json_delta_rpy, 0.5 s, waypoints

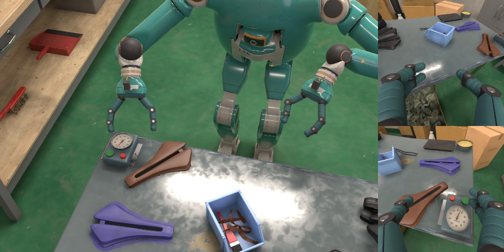R 643 -307 129, 75 21 -63, 27 -96 1, 110, tips 0 -64 145, 12 63 147, -12 63 147. L 538 171 148, 74 -35 -58, -43 -91 0, 60, tips 0 39 146, 12 -38 147, -12 -38 147. Camera 1410 85 1089, -63 -18 -75, -25 97 -2

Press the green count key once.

{"right": {"position": {"x": -60.2, "y": 11.0, "z": 47.7}, "rotation": {"roll": 0.9, "pitch": -2.6, "yaw": 1.7}, "thumb": {"thumb_x": 0.0, "thumb_y": 0.0, "thumb_z": -0.1}, "index": {"index_x": 0.0, "index_y": 0.3, "index_z": -0.1}, "middle": {"middle_x": 0.0, "middle_y": -0.2, "middle_z": 0.5}}, "left": {"position": {"x": 0.4, "y": -0.1, "z": -0.5}, "thumb": {"thumb_x": 0.0, "thumb_y": -0.5, "thumb_z": -0.4}, "index": {"index_x": 0.0, "index_y": -0.1, "index_z": -0.1}, "middle": {"middle_x": 0.0, "middle_y": -0.1, "middle_z": -0.1}}}
